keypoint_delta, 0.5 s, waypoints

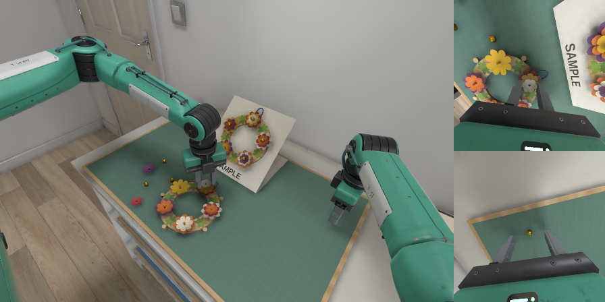R 306 525 370, 0 100 0, -69 0 -72, 64. L -57 515 462, 0 100 0, 94 0 33, 32. Base. Camera 574, 1 65 76, 100 -1 0

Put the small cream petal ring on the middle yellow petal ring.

R500500501500501499500500499 L500514500496500499504500501 B500500500
